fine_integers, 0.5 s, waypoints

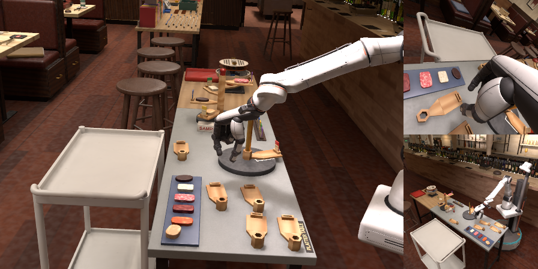R 641 225 155, 2 6 -100, 96 -27 0, 21, tips 21 37 177, 22 96 178, 9 62 105, -14 57 94, -30 55 85. Base. Camera 52 1447 789, 45 -80 -39, -86 -51 5
64114,22500,15463,-24707,-18752,-824,2118,2100,3652,17678,2166,9628,17798,876,6173,10534,-1390,5718,9378,-3005,5529,8471,0,0,0

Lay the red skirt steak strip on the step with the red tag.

67965,38000,9792,-29244,-10965,-101,2102,2110,3630,17681,2135,9669,17797,914,6137,10535,-1398,5731,9346,-3041,5543,8430,-9,-2,0
